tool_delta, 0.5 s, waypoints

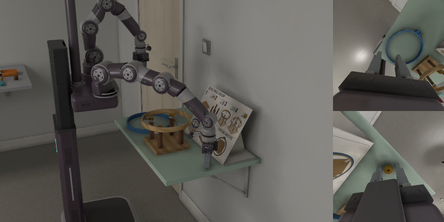R 189 954 1715, 0 100 1, -20 1 -98, 39. L -159 690 2367, -1 100 -1, 73 0 -69, 39. Base. Camera 972, 0 37 93, 100 1 0

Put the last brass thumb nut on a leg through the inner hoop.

R500500502500500500461 L500500500 B500500500
